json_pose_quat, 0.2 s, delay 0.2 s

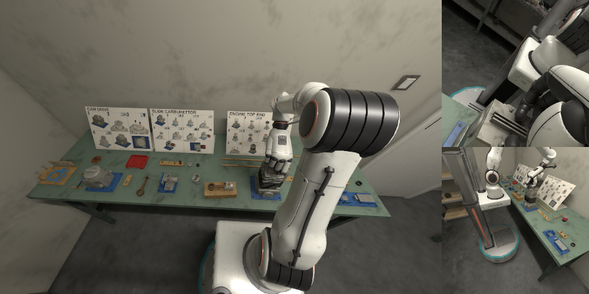R 422 -88 1029, -5 -1 -100, -100 4 5, 14, tips 24 41 154, 25 91 156, 9 61 102, -14 58 89, -31 56 81. Base. Head 3 49. Camera 19 160 1634, 65 3 -76, 5 -100 0
{"arm": {"position": [0.422, -0.088, 1.029], "rotation": [0.021, 0.692, -0.722, -0.016], "gripper": 0.014, "thumb": [0.024, 0.041, 0.154], "index": [0.025, 0.091, 0.156], "middle": [0.009, 0.061, 0.102], "ring": [-0.014, 0.058, 0.089], "little": [-0.031, 0.056, 0.081]}, "base": [0.000, 0.000, 0.000], "head": [0.053, 0.862]}

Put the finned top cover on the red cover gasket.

{"arm": {"position": [0.422, -0.088, 1.031], "gripper": 0.012, "thumb": [0.024, 0.043, 0.155], "index": [0.025, 0.089, 0.156], "middle": [0.009, 0.062, 0.106], "ring": [-0.014, 0.058, 0.094], "little": [-0.031, 0.056, 0.085]}}
